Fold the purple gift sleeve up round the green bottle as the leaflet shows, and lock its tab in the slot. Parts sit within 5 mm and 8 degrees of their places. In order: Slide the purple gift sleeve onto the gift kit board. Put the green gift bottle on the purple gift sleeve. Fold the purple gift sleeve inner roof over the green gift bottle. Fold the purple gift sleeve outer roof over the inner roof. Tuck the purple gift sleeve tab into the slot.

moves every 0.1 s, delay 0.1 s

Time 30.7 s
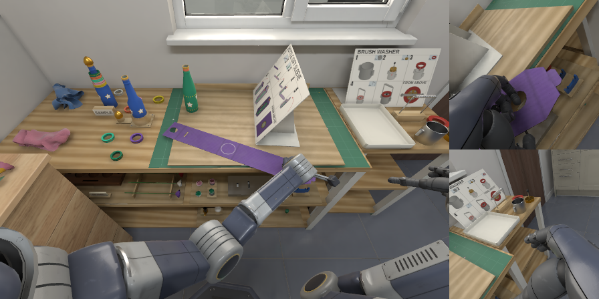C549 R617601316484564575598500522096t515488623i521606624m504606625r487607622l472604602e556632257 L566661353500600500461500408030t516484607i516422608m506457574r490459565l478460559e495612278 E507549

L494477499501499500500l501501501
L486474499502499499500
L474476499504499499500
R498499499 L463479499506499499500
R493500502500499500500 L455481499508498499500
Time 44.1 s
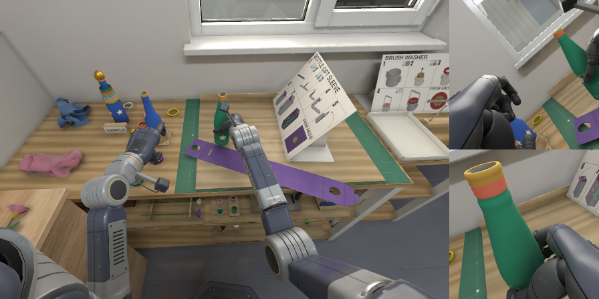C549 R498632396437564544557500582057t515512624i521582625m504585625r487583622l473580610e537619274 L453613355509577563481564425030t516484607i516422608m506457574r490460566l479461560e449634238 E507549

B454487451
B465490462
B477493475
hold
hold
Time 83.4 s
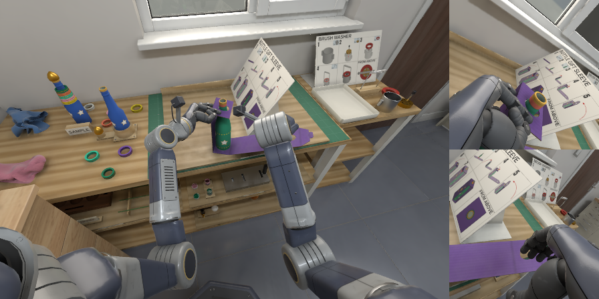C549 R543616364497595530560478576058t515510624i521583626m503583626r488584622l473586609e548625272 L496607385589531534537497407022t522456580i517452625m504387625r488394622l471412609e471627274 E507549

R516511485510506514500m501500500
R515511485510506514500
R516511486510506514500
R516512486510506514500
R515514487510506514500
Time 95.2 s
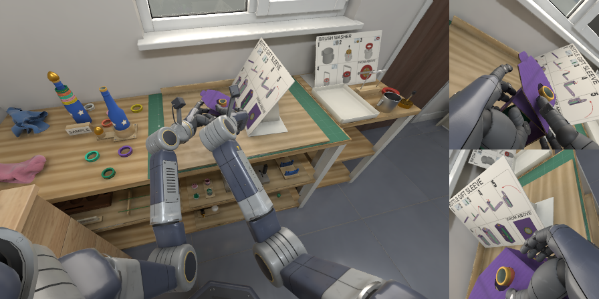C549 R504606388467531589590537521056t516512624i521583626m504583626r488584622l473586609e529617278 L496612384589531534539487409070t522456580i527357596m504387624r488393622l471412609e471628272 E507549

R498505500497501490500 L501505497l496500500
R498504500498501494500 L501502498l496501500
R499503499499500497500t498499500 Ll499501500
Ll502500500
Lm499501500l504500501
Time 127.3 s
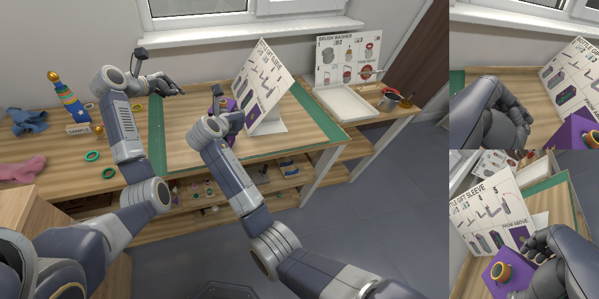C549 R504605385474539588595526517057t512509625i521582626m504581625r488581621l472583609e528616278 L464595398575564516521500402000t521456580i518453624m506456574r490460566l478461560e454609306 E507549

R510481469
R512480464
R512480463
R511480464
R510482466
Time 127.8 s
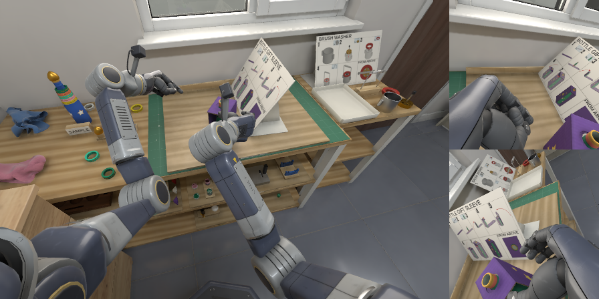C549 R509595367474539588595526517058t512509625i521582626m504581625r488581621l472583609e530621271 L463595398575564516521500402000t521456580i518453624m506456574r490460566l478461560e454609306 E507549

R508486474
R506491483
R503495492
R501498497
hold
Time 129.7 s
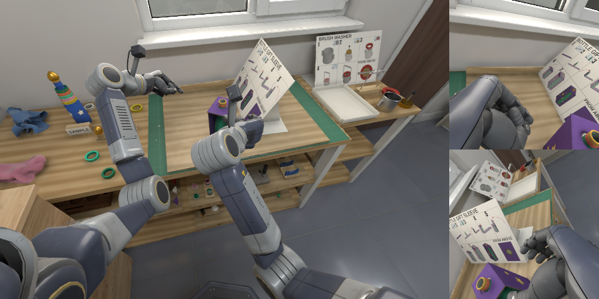C549 R512591359474539589595526517058t512509625i521582626m504581625r488581621l472583609e531623269 L463594398575564516521500402000t521456580i518453624m506456574r490460566l478461560e454609306 E507549

done
